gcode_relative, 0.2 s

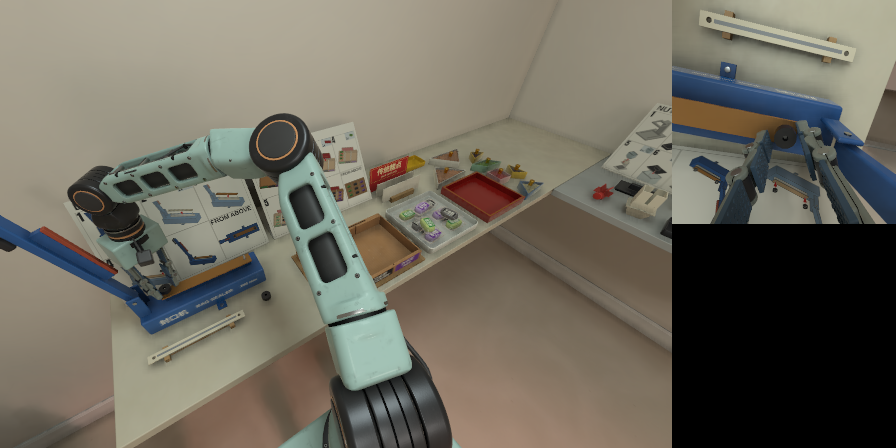R 549 236 109, 1 3 -100, -47 88 2, 33. Base. Camera -10 90 672, 62 -40 -68, -54 -84 0

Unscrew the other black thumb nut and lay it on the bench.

G91 G1 X-0.2 Y-0.1 Z0.0 A0.3 B0.7 C-17.6 S32.4
